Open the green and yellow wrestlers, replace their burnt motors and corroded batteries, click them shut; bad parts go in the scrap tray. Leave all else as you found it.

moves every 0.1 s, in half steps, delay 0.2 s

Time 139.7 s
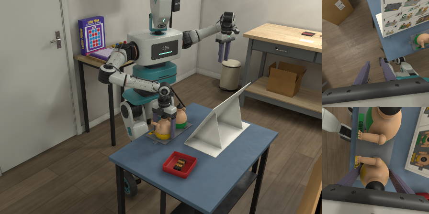C528 R511739624502600499579498438101e436655631 L602668725500600499423500436042e618627793

R496494501
R498488500500500502481
R500488502
hold
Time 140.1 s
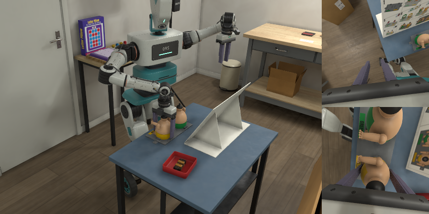C528 R510738624500600500579500438101e436655631 L602669724500600500423500436042e618627793

hold
hold
hold
hold
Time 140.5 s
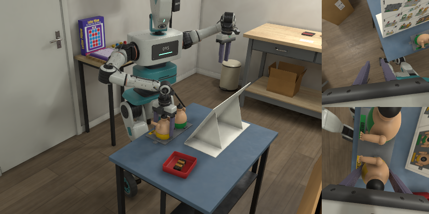C528 R510737625500600500579500438091e436655631 L602669724500600500423500436042e618627793

R500496500
R500492500
hold
hold
R500496500
R500498500500500500521
R500500500
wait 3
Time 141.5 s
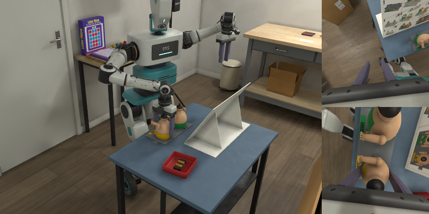C528 R510737625500600500579500438091e436655631 L602669724500600500423500436042e618627793

hold
hold
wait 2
R498478502e498484498
R498454500e494474501
